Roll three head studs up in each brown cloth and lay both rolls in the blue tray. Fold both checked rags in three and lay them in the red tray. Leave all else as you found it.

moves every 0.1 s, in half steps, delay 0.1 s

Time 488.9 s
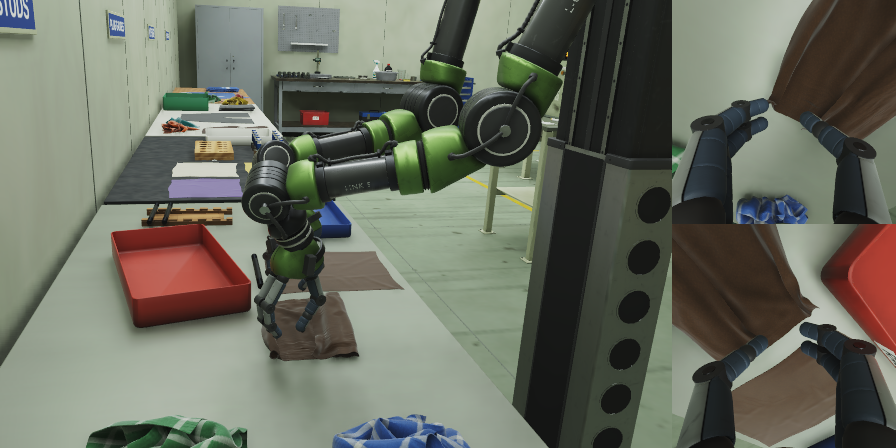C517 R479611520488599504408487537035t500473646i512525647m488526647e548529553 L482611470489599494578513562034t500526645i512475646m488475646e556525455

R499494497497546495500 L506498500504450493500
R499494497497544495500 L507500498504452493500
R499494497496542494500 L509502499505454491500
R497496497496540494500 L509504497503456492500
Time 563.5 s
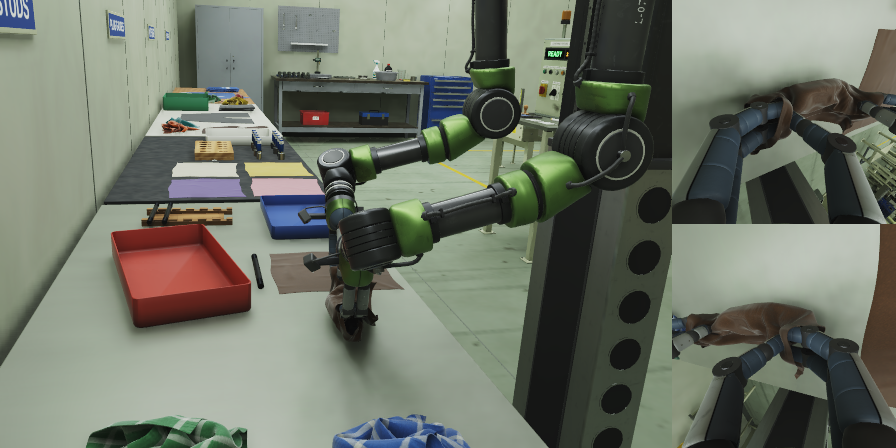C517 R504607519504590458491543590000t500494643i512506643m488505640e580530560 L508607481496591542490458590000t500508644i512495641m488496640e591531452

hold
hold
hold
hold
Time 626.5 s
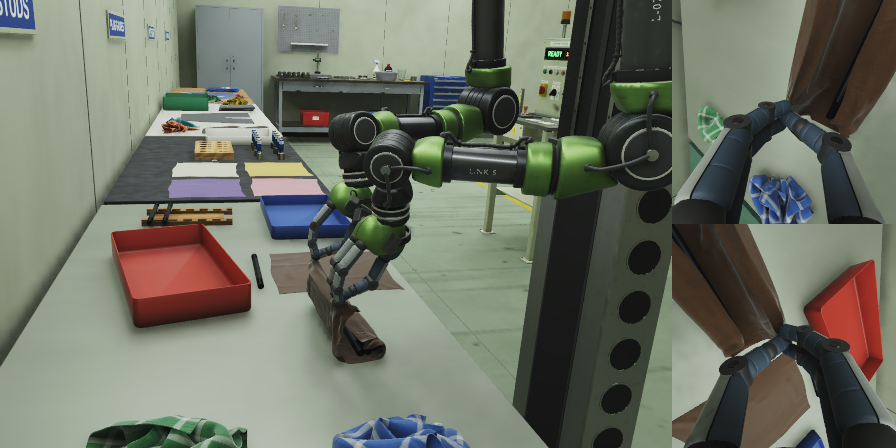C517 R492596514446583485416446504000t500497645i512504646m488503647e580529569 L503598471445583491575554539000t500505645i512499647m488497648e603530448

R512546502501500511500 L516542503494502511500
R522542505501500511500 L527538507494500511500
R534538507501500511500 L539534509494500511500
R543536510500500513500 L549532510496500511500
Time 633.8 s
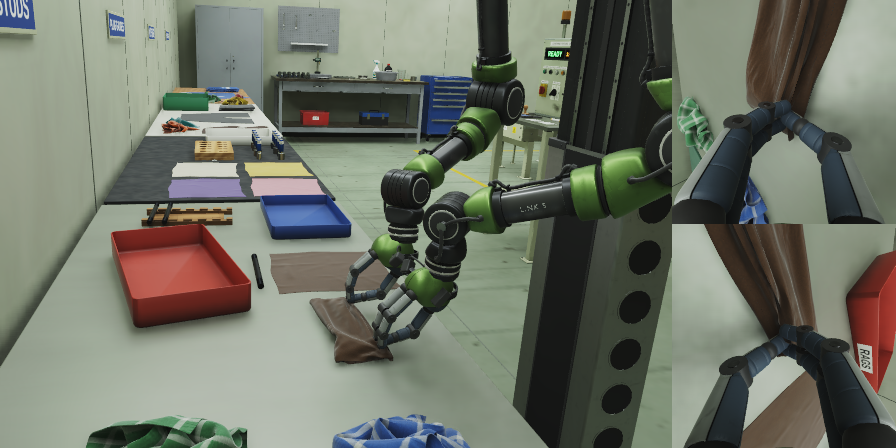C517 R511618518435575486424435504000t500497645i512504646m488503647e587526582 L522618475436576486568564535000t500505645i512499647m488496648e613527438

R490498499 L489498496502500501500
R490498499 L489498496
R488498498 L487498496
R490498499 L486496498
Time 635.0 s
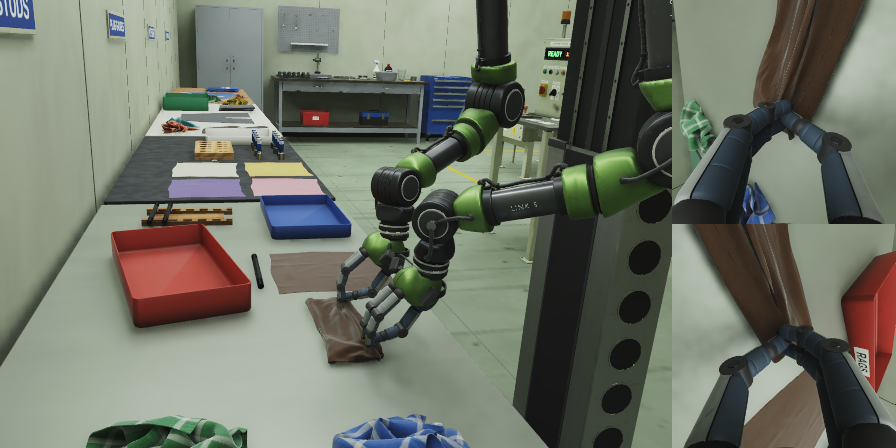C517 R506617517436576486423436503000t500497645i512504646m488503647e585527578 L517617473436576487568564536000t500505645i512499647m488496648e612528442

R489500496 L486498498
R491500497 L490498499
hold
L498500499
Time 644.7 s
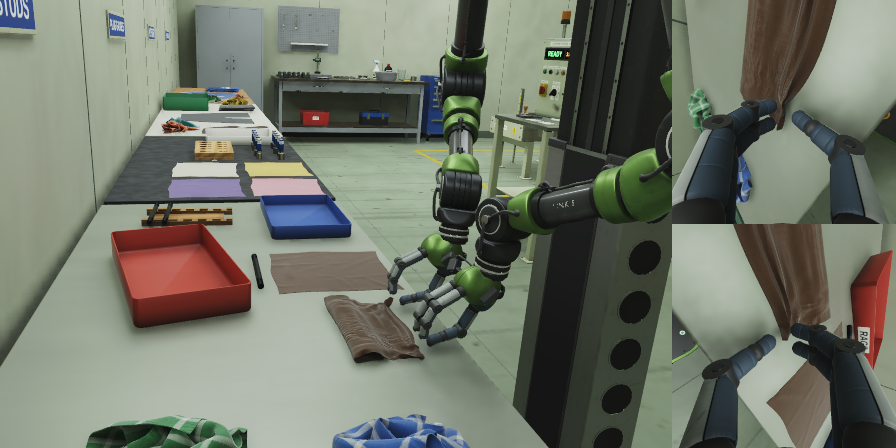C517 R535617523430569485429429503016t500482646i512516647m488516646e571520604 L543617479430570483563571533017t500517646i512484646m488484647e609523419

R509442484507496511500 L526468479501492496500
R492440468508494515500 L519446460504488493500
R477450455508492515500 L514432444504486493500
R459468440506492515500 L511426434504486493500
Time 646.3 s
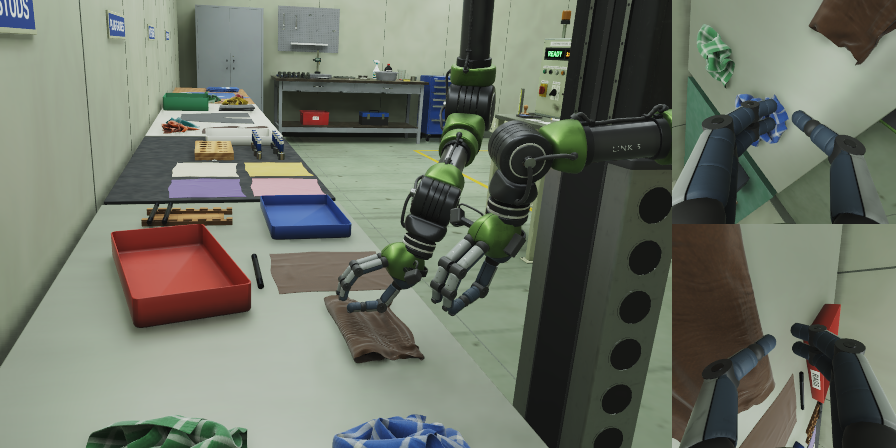C517 R507610496418554483447416489016t500482646i512516647m488516646e572529576 L543588447446580475561558555017t500517646i512484646m488484647e646512454

hold
hold
hold
hold
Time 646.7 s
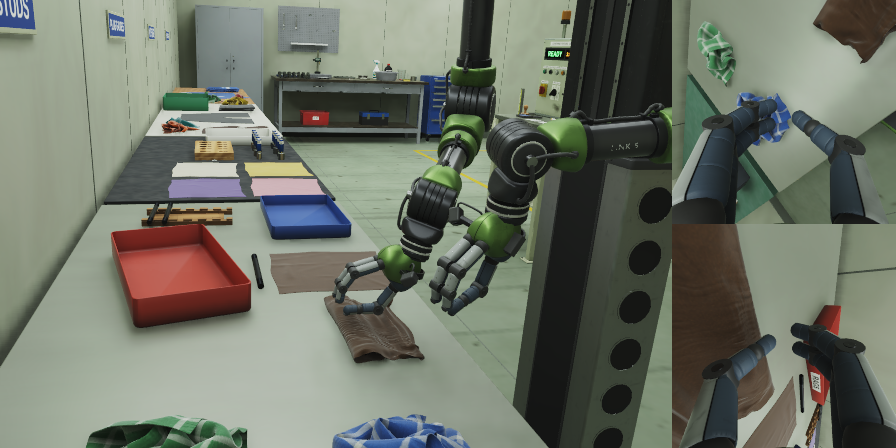C517 R506611495418554482447416489016t500482646i512516647m488516646e572529575 L543587445446581475560557555017t500517646i512484646m488484647e645512457

hold
hold
L497500501
hold
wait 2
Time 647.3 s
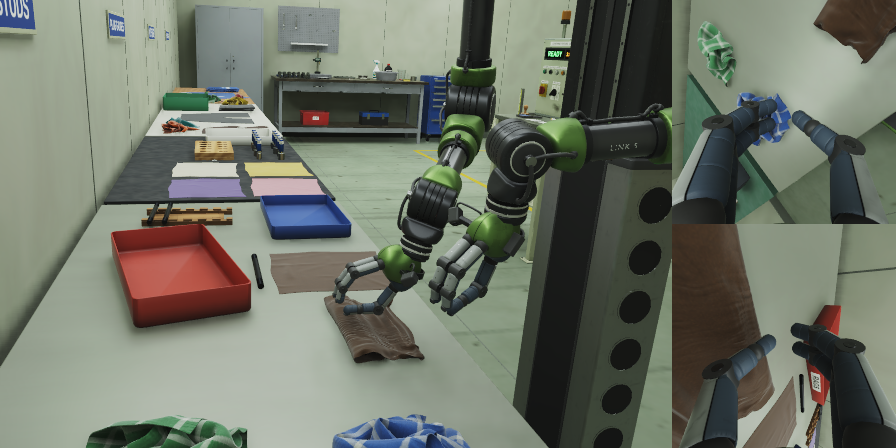C517 R506611495418554482447416489016t500482646i512516647m488516646e572529575 L542587445446581475560557555017t500517646i512484646m488484647e645512456

R500506500
R500510500502498501500 L500500500
R500516500
R500516500
hold
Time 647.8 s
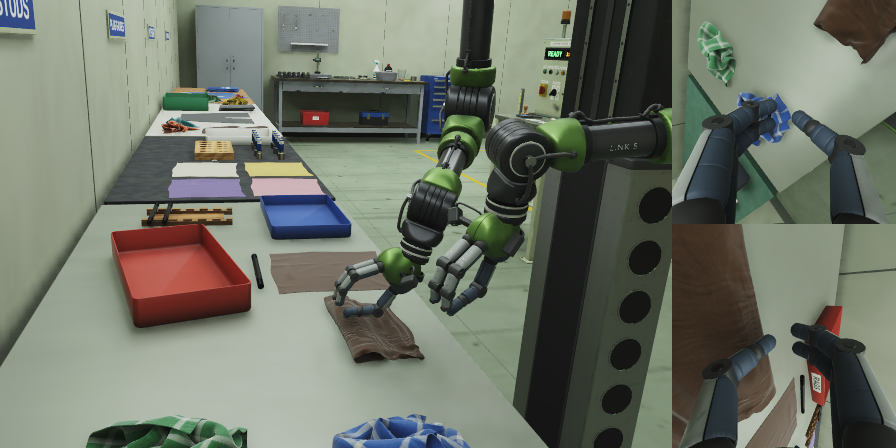C517 R506613495418554482447416488016t500482646i512516647m488516646e571529575 L542587445446581475560557555017t500517646i512484646m488484647e645513456

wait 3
R500500500
R500502500
R500504500
R500506500
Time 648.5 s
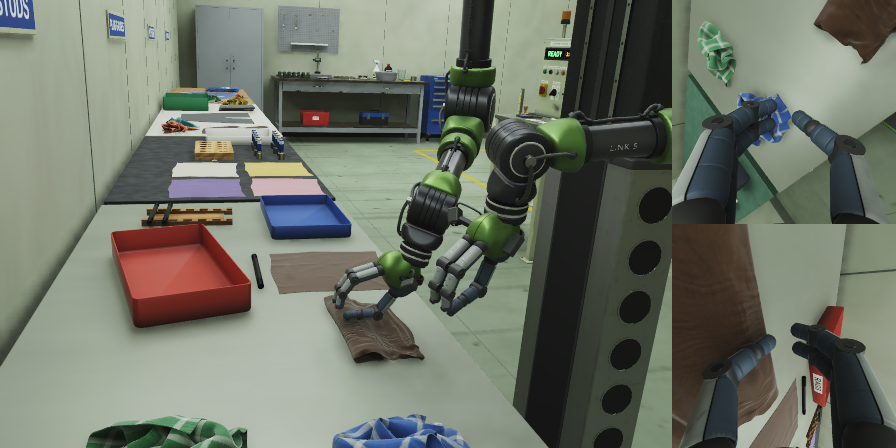C517 R506614495418554482447416488016t500482646i512516647m488516646e571530574 L542587445446581475560557555017t500517646i512484646m488484647e645513456

R500506500
R500506500
R500506500
R500506500
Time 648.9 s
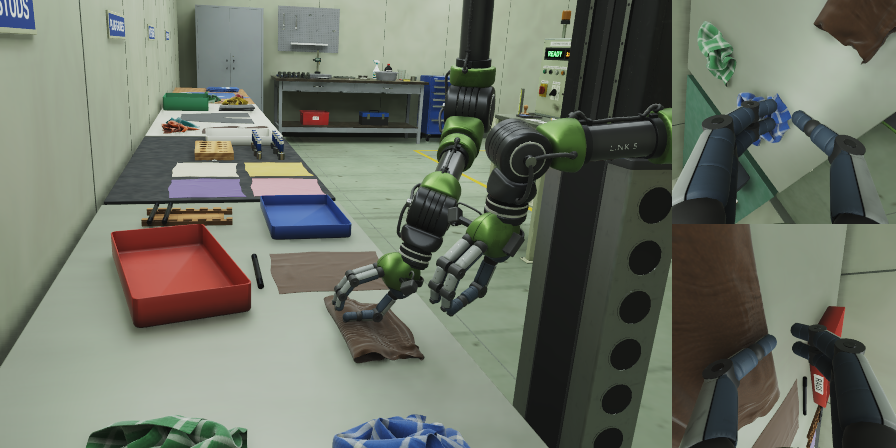C517 R506615495418554482447416488015t500483645i512516647m488516646e571530574 L542587445446581475560557555017t500517646i512484646m488484647e645513456

R500506500
R494504500
R488504498t500497501
R482502498t500496501
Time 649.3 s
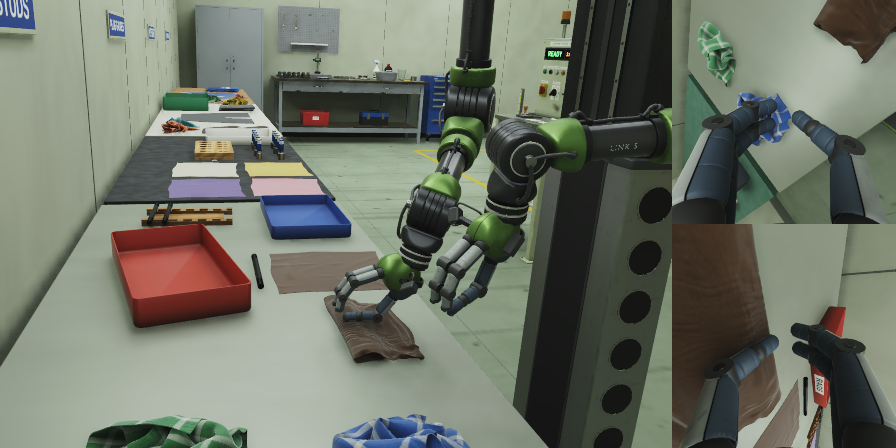C517 R506615495418555482447416488013t500486645i512516647m488516646e571530573 L542587445446581475560558555017t500517646i512484646m488484647e645513456

R480504498t500495501
R478504497t500495502
R478504497t500494502
R476504496
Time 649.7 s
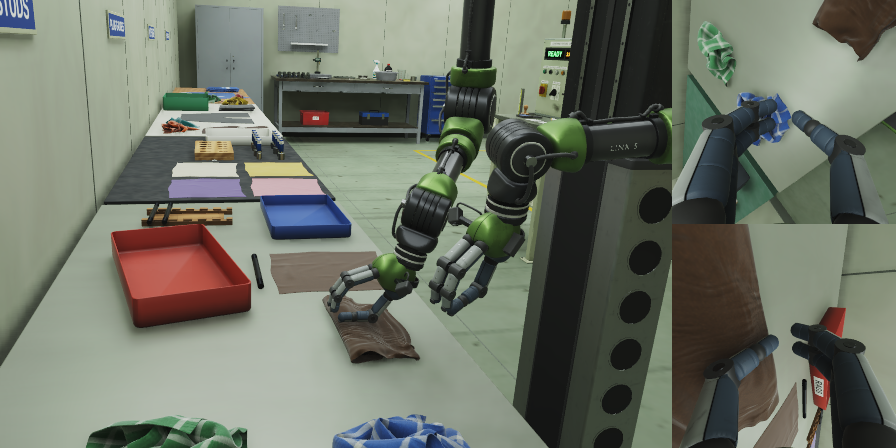C517 R503615494418555482447416488014t500485645i512516647m488516646e571530571 L542587445446580475560558555017t500517646i512484646m488484647e645513456

R478504497t500494502
R475504498t500493502
R475504498
R477504499
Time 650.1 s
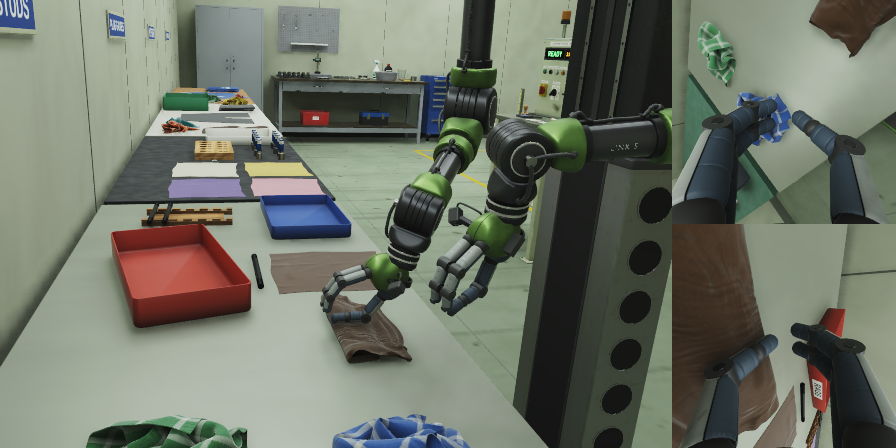C517 R501615493418555482446416488014t500484645i512516647m488516646e570530570 L542587445446580475560558555017t500517646i512484646m488484647e645513456

R477504499499500502500t500493501
R478504497
R476504496
R478504497
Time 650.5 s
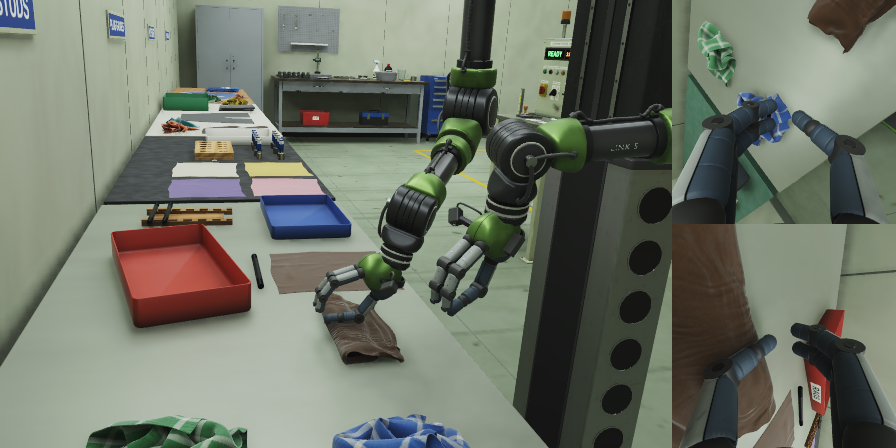C517 R497615492419555482446417488016t500483645i512516647m488516646e570530568 L542587445446580475560558555017t500517646i512484646m488484647e645513456

R477506499
R477504499
R477504499
R477504499t500496501
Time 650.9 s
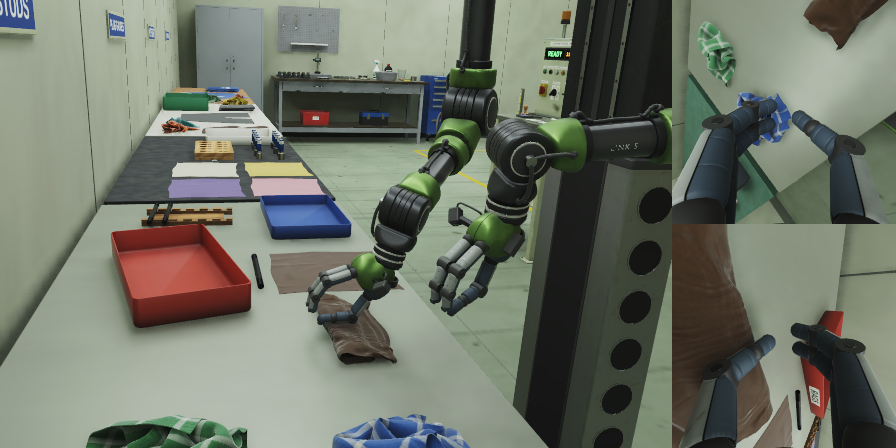C517 R494614492419555482446417488017t500482646i512516647m488516646e569531566 L542587445446581475560558555017t500517646i512484646m488484647e645513456

R478504497
R478504497
R477504499t500497501
R477504499
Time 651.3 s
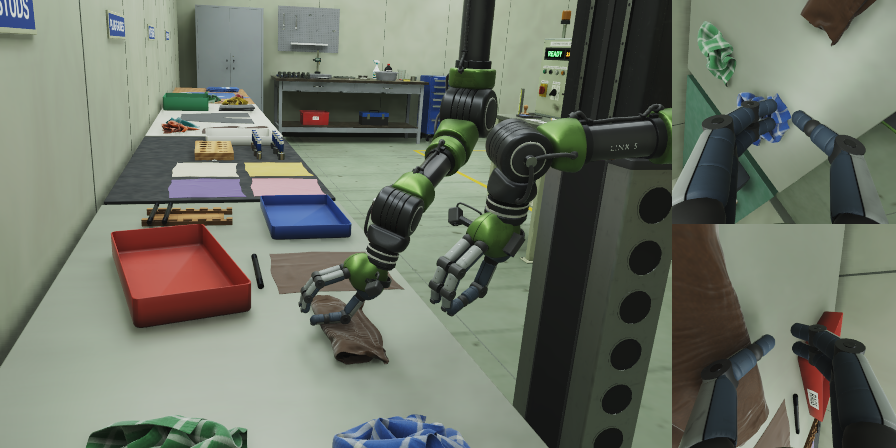C517 R490614491418555482446416488018t500481646i512516647m488516646e568531564 L542587445446581475560558555017t500517646i512484646m488484647e645513456

R477504499t500498501
R478504497t500499501
R478504497
hold
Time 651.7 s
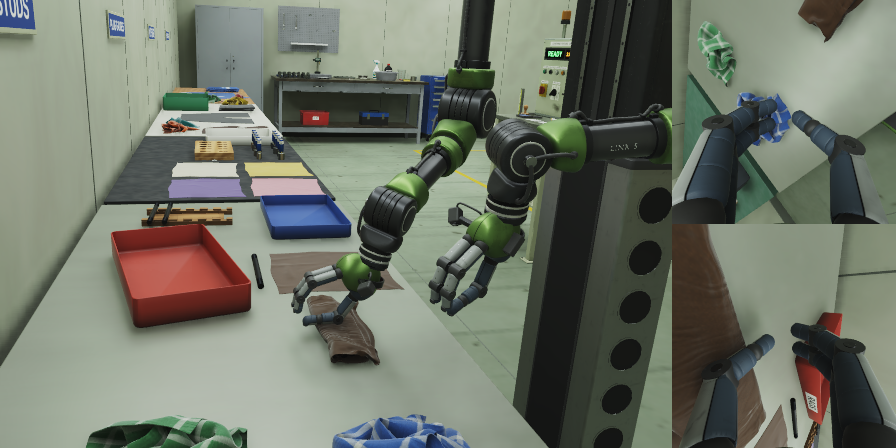C517 R487614490419555482446417488018t500481647i512516647m488516646e567531562 L542587445446581475560557555017t500517646i512484646m488484647e645513456

Rt500500499
hold
Rt500500499
hold
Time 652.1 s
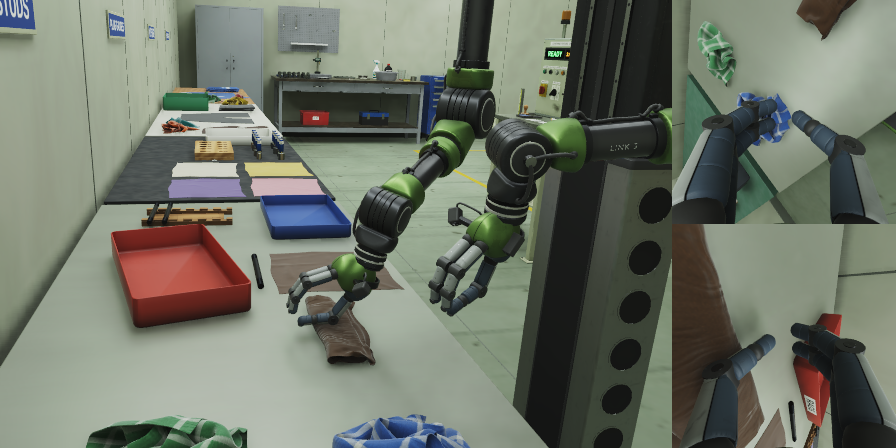C517 R486614490418555482446416488017t500482646i512516647m488516646e566531561 L542587445446581475560557555017t500517646i512484646m488484647e645513456

Rt500499500
hold
Rt500499500
hold
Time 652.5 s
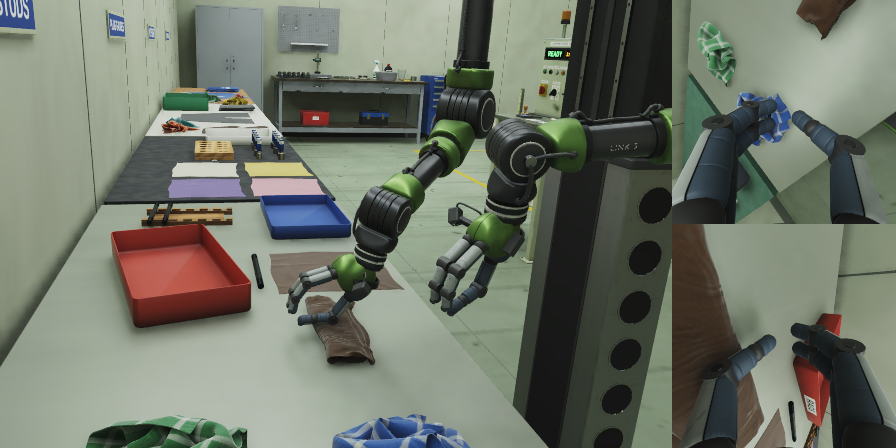C517 R486614490418555482446416488016t500483645i512516647m488516646e566531561 L542587445446581475560557555017t500517646i512484646m488484647e645513456

hold
Rt500499501
hold
hold
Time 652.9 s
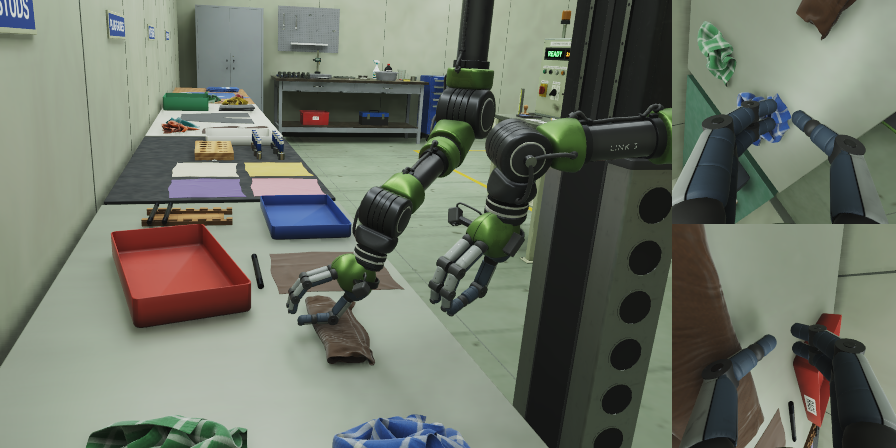C517 R486614490418555482446416488016t500483645i512516647m488516646e566531561 L542587445446581475560557555017t500517646i512484646m488484647e645513456

hold
hold
hold
hold
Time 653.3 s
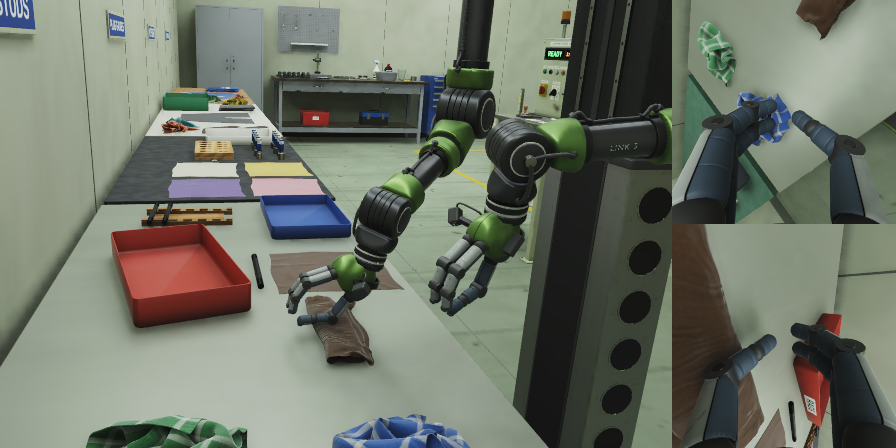C517 R486615490418555482447416488016t500483646i512516647m488516646e566531561 L542587445446581475560557555017t500517646i512484646m488484647e645513456

hold
R499494502
R499488502t500499500
R499482502
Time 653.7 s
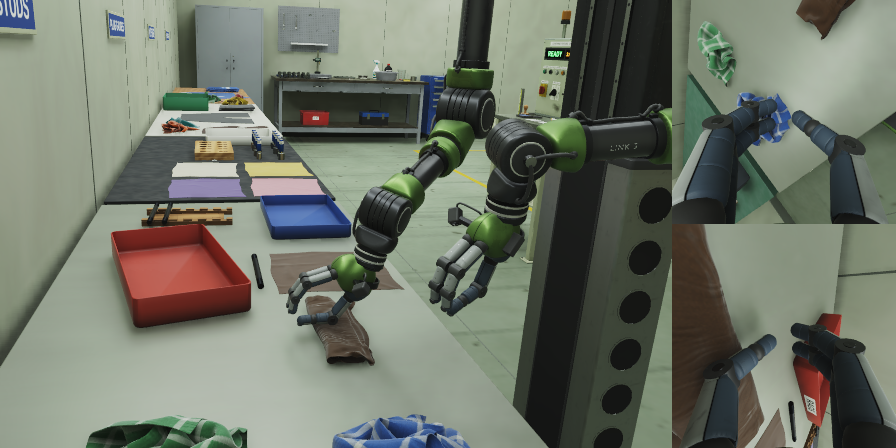C517 R486614490418555482447416488016t500483646i512516647m488516646e566531561 L542587445446581475560557555017t500517646i512484646m488484647e645513456

R505480504499500502500t500500499
R521484507
R538492513t500501500
R548496514
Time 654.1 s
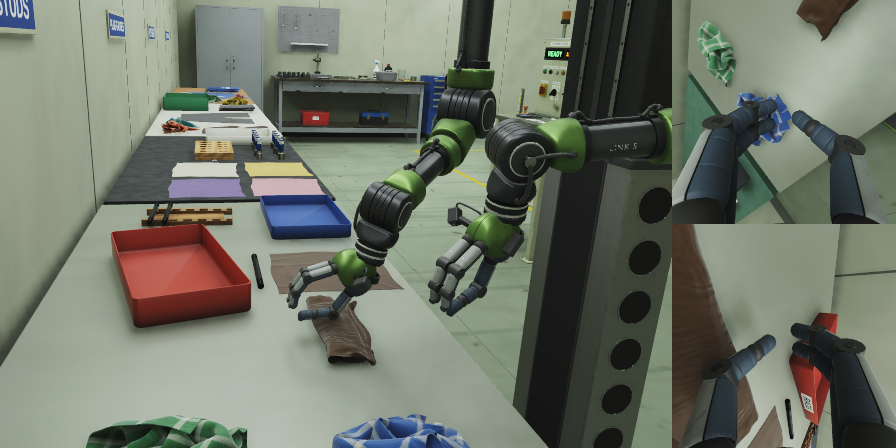C517 R487612491418554482447416488016t500482645i512516647m488516646e568531564 L542587445446581475560557555017t500517646i512484646m488484647e645513456

R552502515
R542506512
R529512508
R516514503
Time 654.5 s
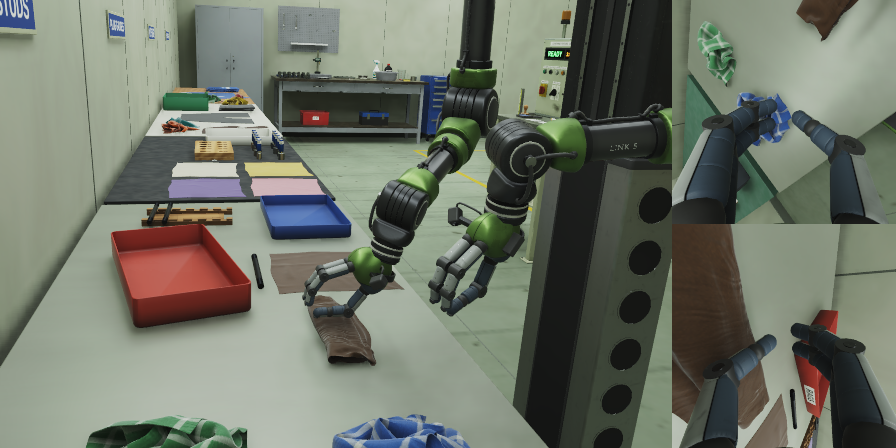C517 R494612492418554482447416488016t500483646i512516647m488516646e570530568 L542587445446581475560557555017t500517646i512484646m488484647e645513456

R508514503
R504510501
hold
hold
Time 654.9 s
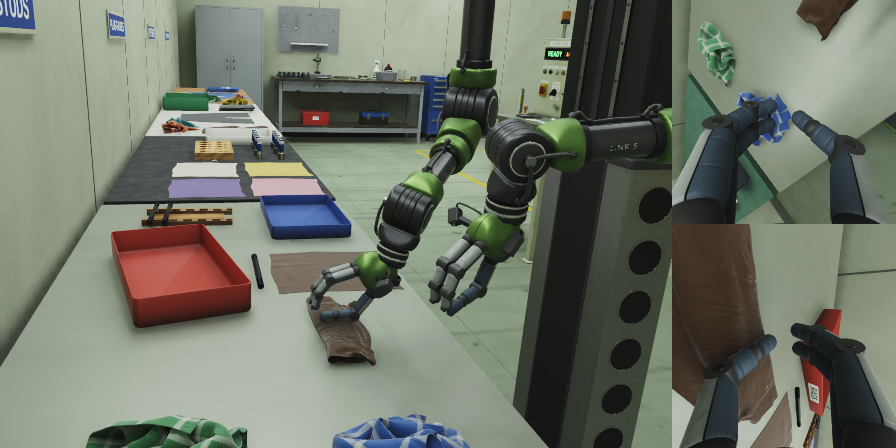C517 R496614493418554482447416488016t500483646i512516647m488516646e570530568 L542587445446581475560557555017t500517646i512484646m488484647e645513456

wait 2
R500502500
R500504500
R500506500
R500506500
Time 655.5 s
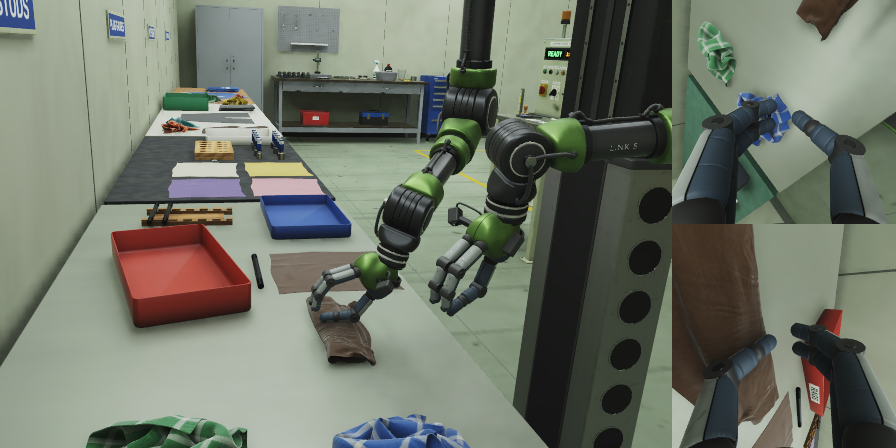C517 R496614493418554482447416488016t500483646i512516647m488516646e570530568 L542587445446581475560557555017t500517646i512484646m488484647e645513456

R500506500
R499506502
R499506502t500498500
Rt500497500
R499504502t500496501
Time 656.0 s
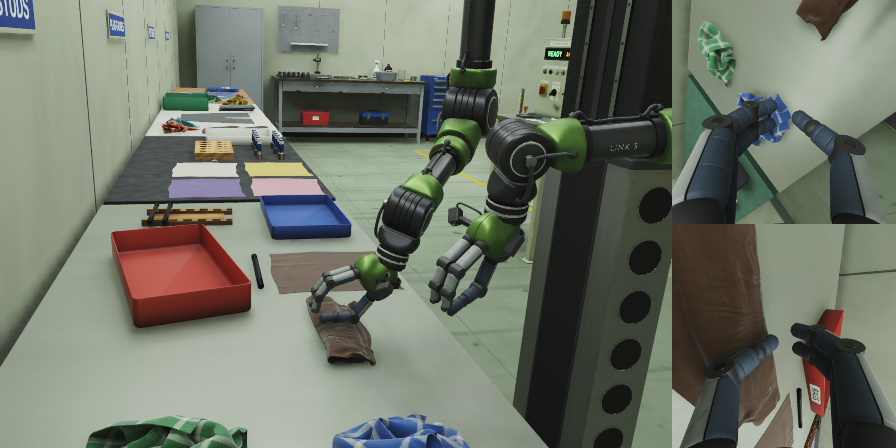C517 R496615493418554482447416488013t500486645i512516647m488516646e570530567 L542587445446581475560557555017t500517646i512484646m488484647e645513456

Rt500495501
R494504500
R487504500t500494501
R482504498t500494502
R480506498
R478506497
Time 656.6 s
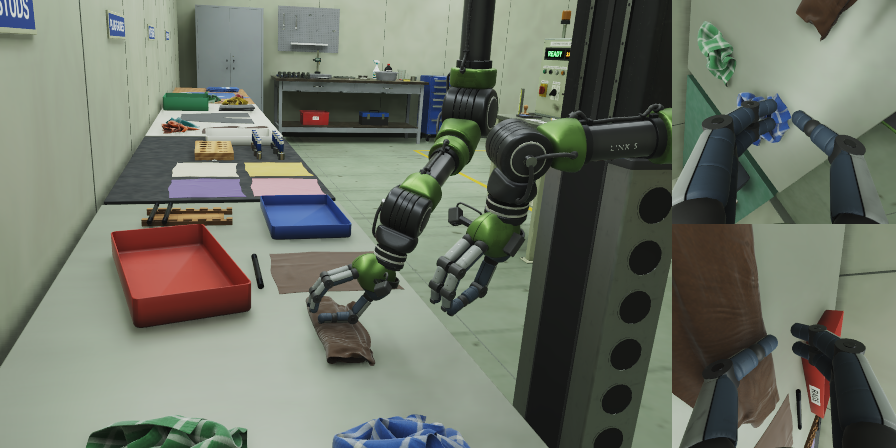C517 R495615492418555482447416488015t500484645i512516647m488516646e570531567 L542587445446580475560558555017t500517646i512484646m488484647e645513456

R478506497t500495502
R477504499
R477504499t500494502
R477504499t500494501
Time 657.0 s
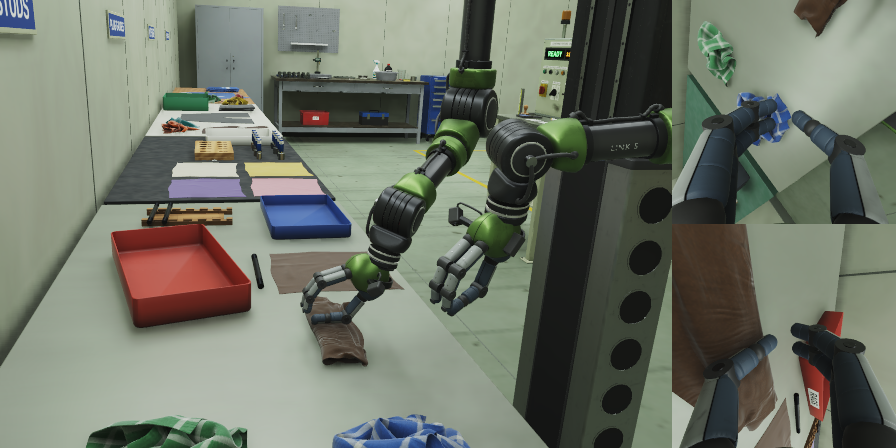C517 R492615491418555482447416488015t500484646i512516647m488516646e569531565 L542587445446580475560558555017t500517646i512484646m488484647e645513456

R477504499
R477506499
R477506499
R477504499
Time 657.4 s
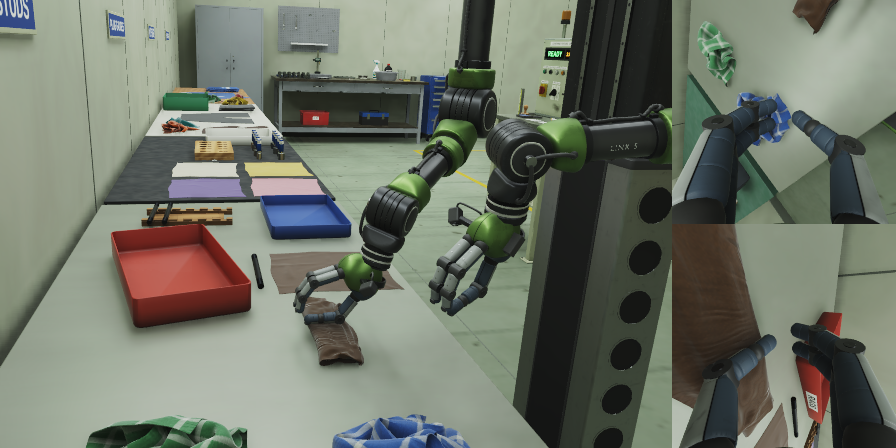C517 R488614491418555482447416488016t500483645i512516647m488516646e568531563 L542587445446581475560558555017t500517646i512484646m488484647e645513456

R475504498
R475504498
R477506499
R484506499t500496501
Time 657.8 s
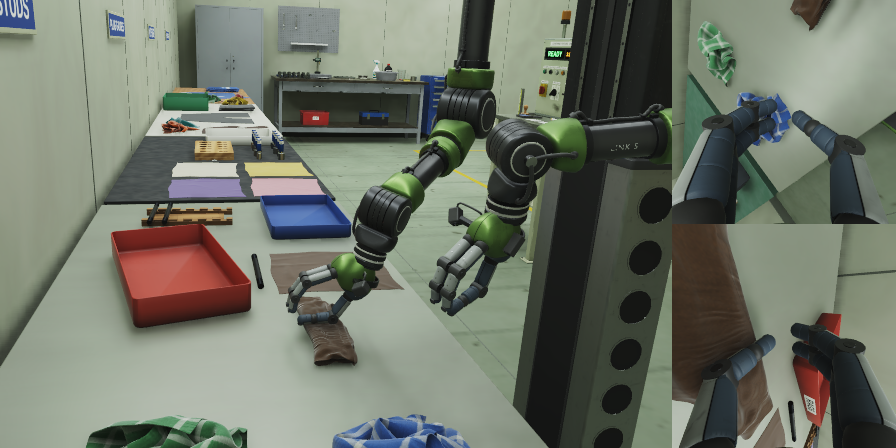C517 R485614490418555482447416488017t500482646i512516647m488516646e566531561 L542587445446581475560558555017t500517646i512484646m488484647e645513456

hold
Rt500497501
hold
hold
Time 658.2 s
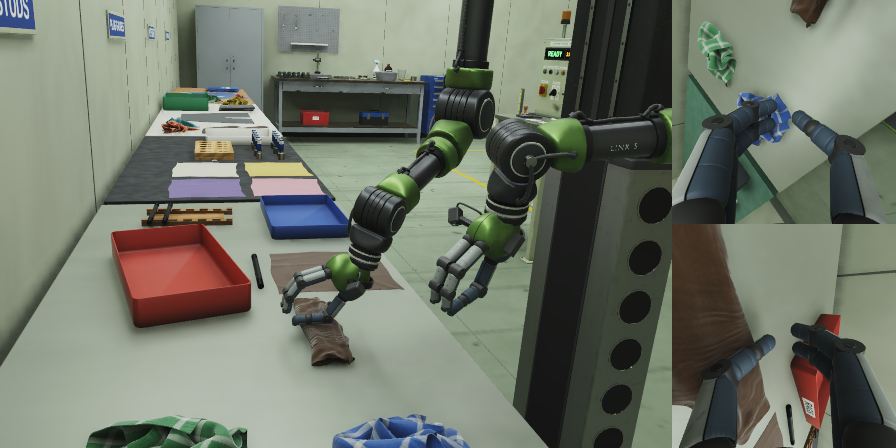C517 R483614490418555482447416488017t500482646i512516647m488516646e565531560 L542587445446581475560558555017t500517646i512484646m488484647e645513456

hold
R499494502t500497501
R499488502
R499480502499502502500
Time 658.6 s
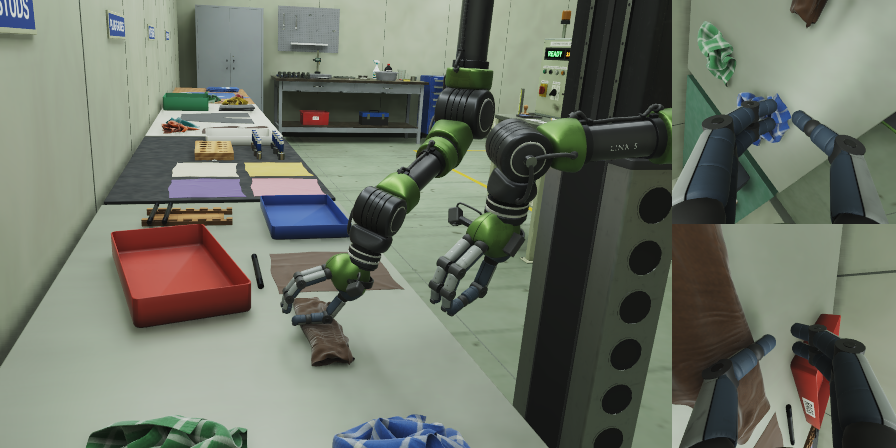C517 R483614490418555482447416488017t500482646i512516647m488516646e565531560 L542587445446581475560557555017t500517646i512484646m488484647e645513456

R501472503499502497500t500501500
R505470504502502486500t500503499
R509472503504500476500
R509482503505500478500
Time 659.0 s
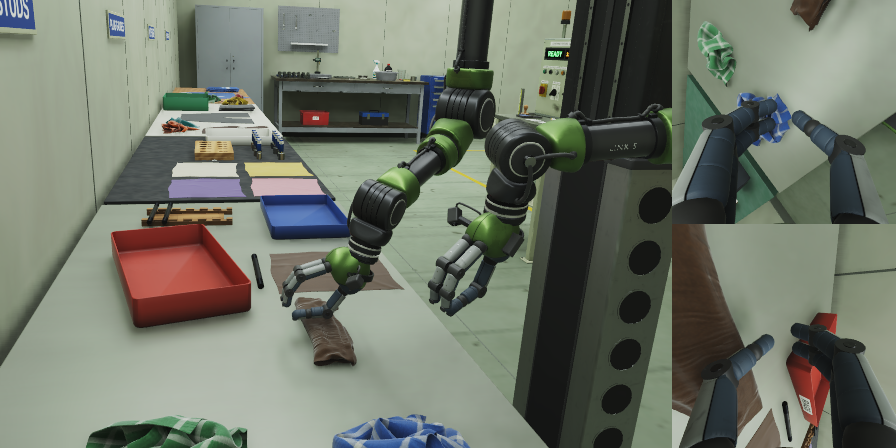C517 R483610490420557483444418488017t500482646i512516647m488516646e566531561 L542587445446581475560557555017t500517646i512484646m488484647e645513456

hold
hold
hold
hold
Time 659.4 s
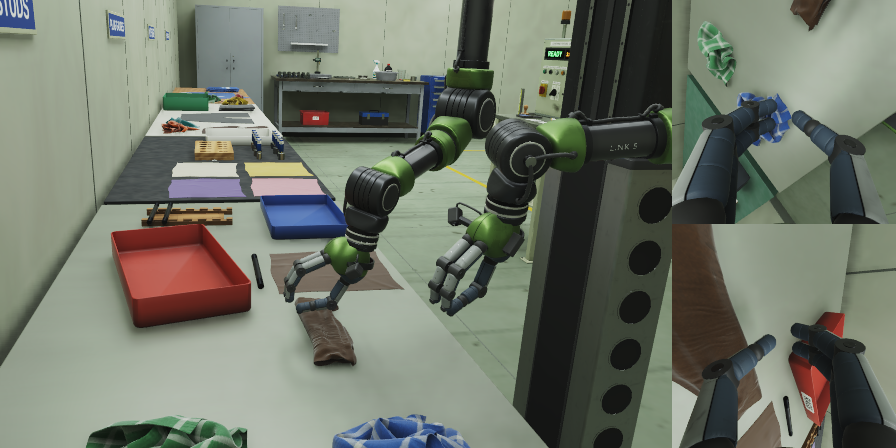C517 R485609490425564484438423486016t500482646i512516647m488516646e566531561 L542587445446581475560557555017t500517646i512484646m488484647e645513456

hold
R510492501503500484500t500492500i500509500m500508500
R518486502506500470500t500483500i500517500m500517500
R524482504509500461500t500478500i500523500m500523500
R528486505509498459500i500517500m500517500
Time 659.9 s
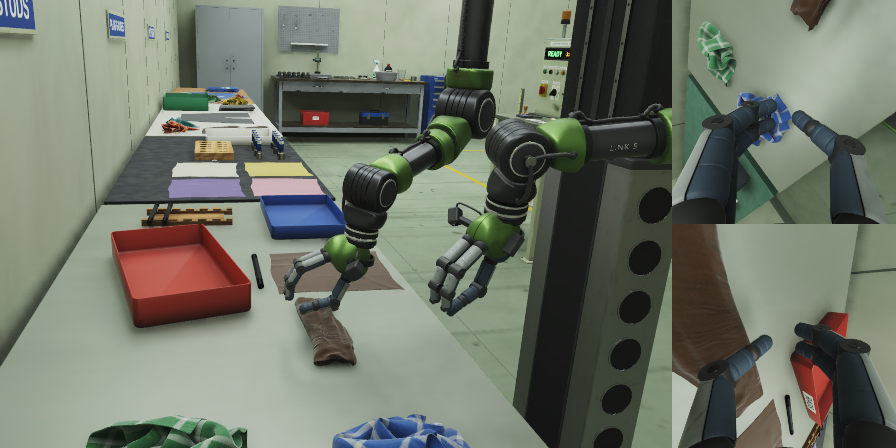C517 R486608491429568485433427486031t500475646i512523647m488523647e566531560 L542587445446581475560557555017t500517646i512484646m488484647e645513456

R526492504509498459500
R522496505509500459500
R518498504507500458500
R517502506509500459500
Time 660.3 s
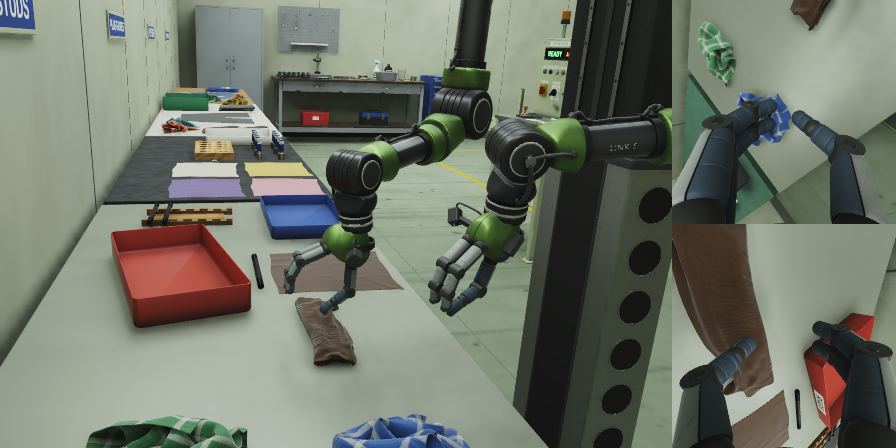C517 R490607491445583488419444482063t500460646i512539647m488539647e563531557 L542587445446581475560557555017t500517646i512484646m488484647e645513456

R513504504509500459500
R513508504510500457500
R511512504510500457500
R510514501509500459500
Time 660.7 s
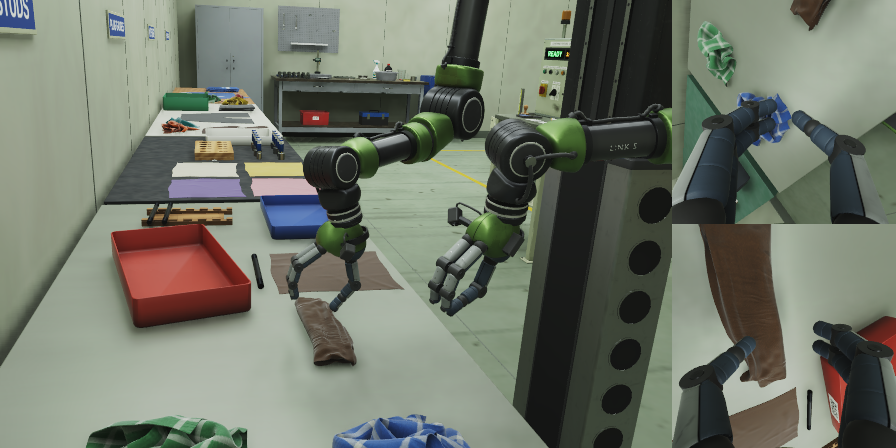C517 R493608492465593492409464480063t500459646i512540647m488540647e557530551 L542587445446581475560557555017t500517646i512484646m488484647e645513456

R508514501507500465500
R506512502505500472500
R503508503504500482500
hold
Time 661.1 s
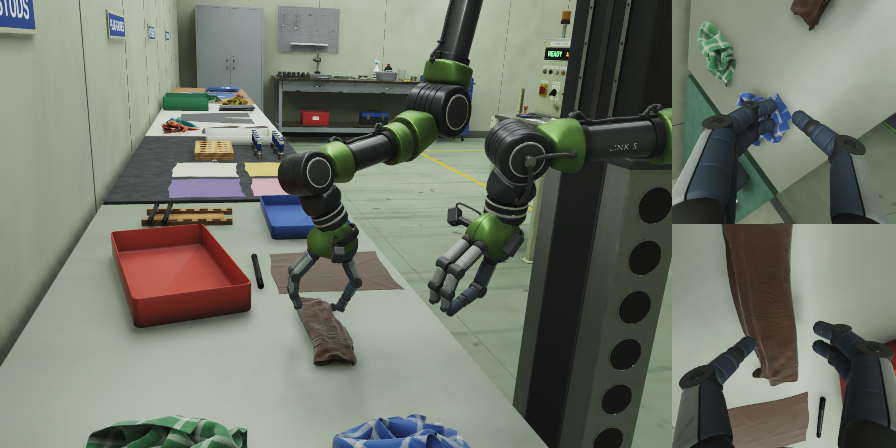C517 R495610492486599497403485479063t500459646i512540647m488540647e547528544 L542587445446581475560557555017t500517646i512484646m488484647e645513456

hold
hold
hold
R502506501501500496500
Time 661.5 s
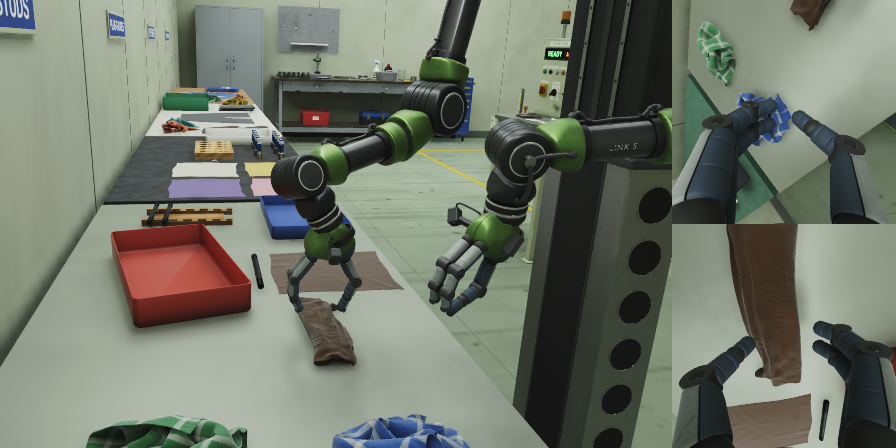C517 R495611492488599497403488478063t500459646i512540647m488540647e547528544 L542587445446581475560557555017t500517646i512484646m488484647e645513456

R500516500500500494500
R500526500502500488500
R499534502502500486500
R499536502503500484500
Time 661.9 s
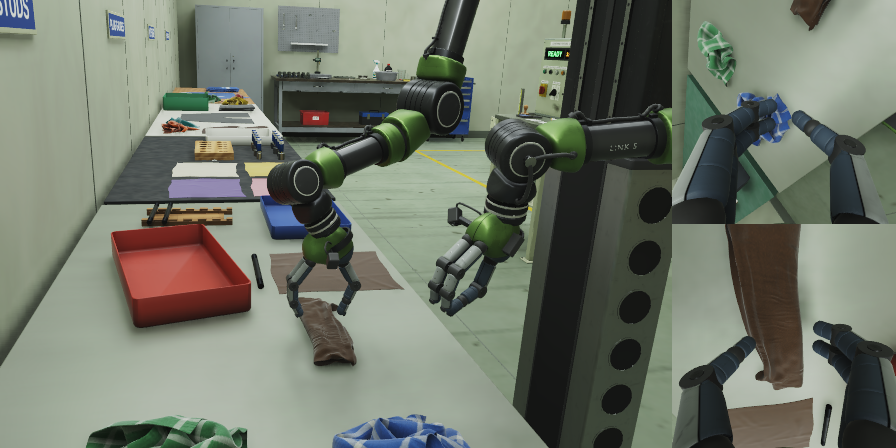C517 R495613492492600498403492478063t500459646i512540647m488540647e545527542 L542587445446581475560557555017t500517646i512484646m488484647e645513456

R499532502502500488500
R499528502503500492500
R501524503502500494500
R502516501
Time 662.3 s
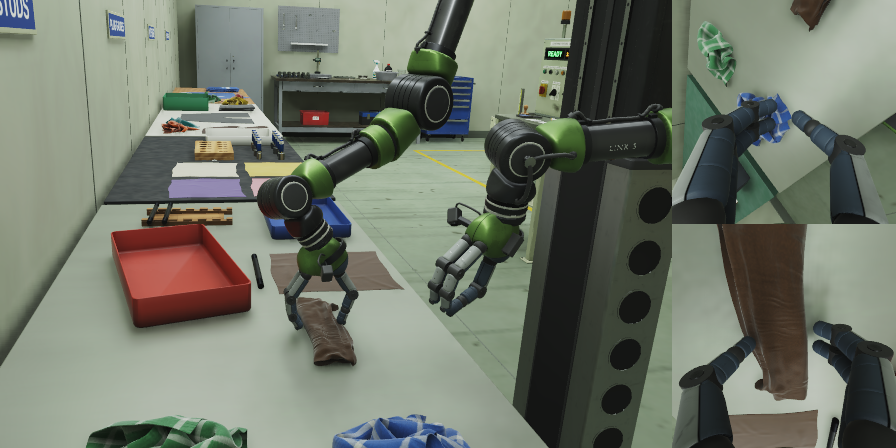C517 R495619492499600500402499478063t500459646i512540647m488540647e537524537 L542587445446581475560557555017t500517646i512484646m488484647e645513456

R502512501
hold
hold
hold
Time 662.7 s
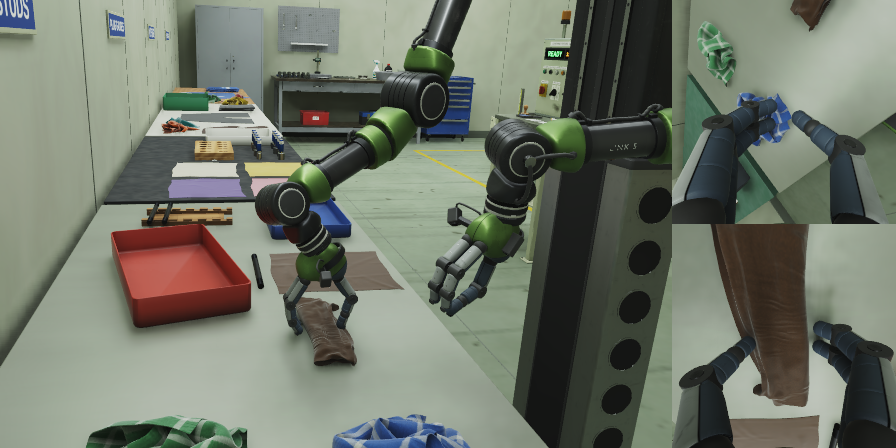C517 R495621492500600500402500478063t500459646i512540647m488540647e536523536 L542587445446581475560557555017t500517646i512484646m488484647e645513456

hold
Rt500504500i500496500m500496500
R499500502t500505500i500495500m500495500
R497500501t500505500i500495500m500495500
R496498501t500505500i500495500m500495500
Rt500505500i500495500m500495500
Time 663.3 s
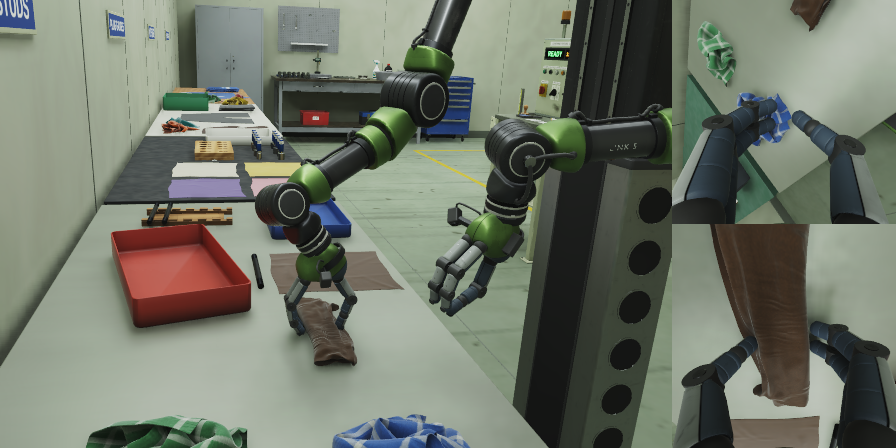C517 R495621492500600500402500478056t500462646i512536647m488536647e536523536 L542587445446581475560557555017t500517646i512484646m488484647e645513456

R496498501t500505500i500495500m500495500
R496500501t500505500i500495500m500495500
R494500498t500506500i500495500m500495500
R496500499i500495500m500495500
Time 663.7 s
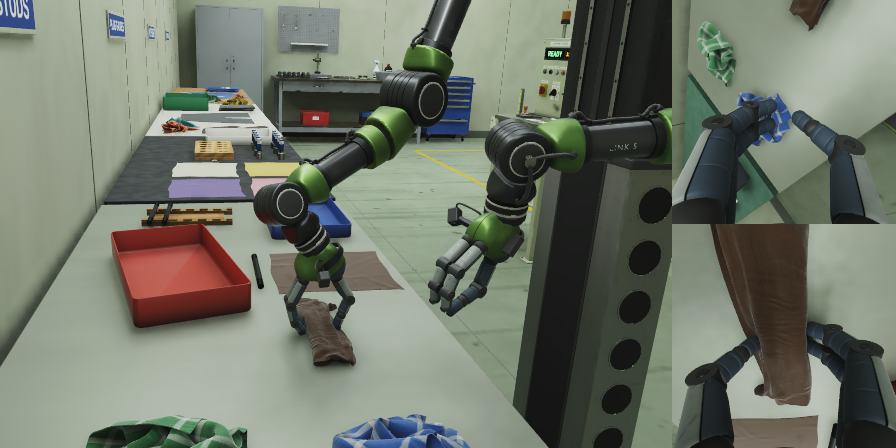C517 R494621492500600500402500478046t500466646i512530647m488530647e535522535 L542587445446581475560557555017t500517646i512484646m488484647e645513456

Rt500506500i500495500m500495500
Rt500501500i500495500m500494500
Ri500494500
Rt500502499m500494499
Rt500502499i500493499m500493499
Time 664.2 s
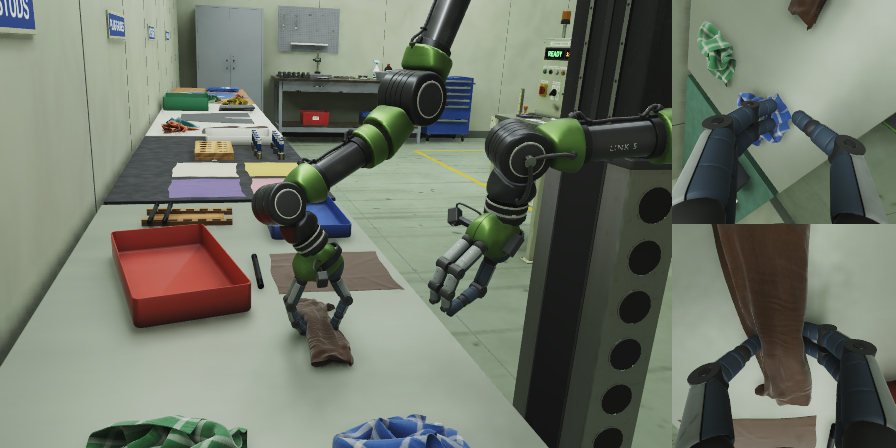C517 R493621492500600500402500478042t500466646i512525647m488527647e534522535 L542587445446581475560557555017t500517646i512484646m488484647e645513456

Rt500502499i500493499
Rt500501499i500493499m500493499
Rt500501499i500498499m500493499
Rt500501499
